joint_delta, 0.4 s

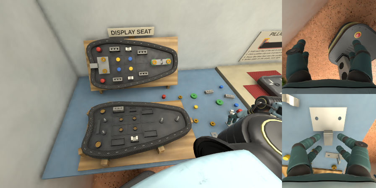R joints 92 131 -123 93 -93 58 -23, 100 -636 842, 0 0 -100, -97 23 0, 40, tips 18 -28 131, 19 28 131, -19 28 131, -19 -28 131. L joints -21 28 -41 52 -163 18 -30, 63 318 485, 0 0 -100, 48 -88 0, 112, tips 19 66 131, 19 -66 131, -19 -66 131, -19 66 131. Torso joints 756. Base. Head -29 50. Camera 117 -38 1452, 56 -31 -77, -48 -88 0

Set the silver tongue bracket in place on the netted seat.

R499500498504497497506501t500500500i500500500m500500500r500500500 B500500500
